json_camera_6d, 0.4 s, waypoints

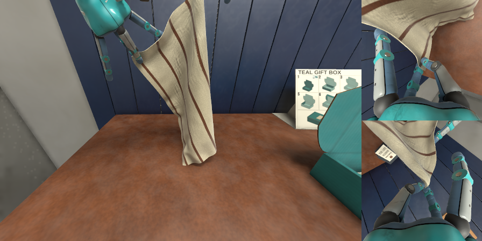R 55 -289 260, -45 31 84, -33 -93 17, 0, tips 0 1 123, 76 0 122, 0 9 126, -75 0 122. L -110 -158 299, 27 38 89, 60 66 -46, 0, tips 0 8 126, 83 0 119, 0 -4 127, -84 0 118. Base. Head 0 28. Camera 323, 0 -88 -47
{"right": {"position": [0.055, -0.289, 0.260], "rotation": [-0.830, 0.196, -0.523, -0.327, -0.930, 0.170], "gripper": 0.000, "thumb": [0.000, 0.001, 0.123], "index": [0.076, 0.000, 0.122], "middle": [0.000, 0.009, 0.126], "ring": [-0.075, 0.000, 0.122]}, "left": {"position": [-0.110, -0.158, 0.299], "rotation": [0.757, -0.652, 0.052, 0.598, 0.657, -0.460], "gripper": 0.000, "thumb": [0.000, 0.008, 0.126], "index": [0.083, 0.000, 0.119], "middle": [0.000, -0.004, 0.127], "ring": [-0.084, 0.000, 0.118]}, "base": [0.000, 0.000, 0.000], "head": [0.001, 0.489]}

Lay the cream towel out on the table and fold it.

{"right": {"position": [0.013, -0.318, 0.325], "rotation": [-0.841, 0.224, -0.492, -0.322, -0.939, 0.122], "gripper": 0.000, "thumb": [0.000, 0.017, 0.111], "index": [0.076, 0.000, 0.122], "middle": [0.000, -0.021, 0.105], "ring": [-0.075, 0.000, 0.122]}, "left": {"position": [-0.188, -0.214, 0.290], "rotation": [0.863, -0.403, 0.304, 0.478, 0.846, -0.236], "gripper": 0.000, "thumb": [0.000, -0.016, 0.111], "index": [0.085, 0.000, 0.118], "middle": [0.000, 0.028, 0.106], "ring": [-0.085, 0.000, 0.118]}, "base": [0.000, 0.000, 0.000], "head": [0.001, 0.490]}
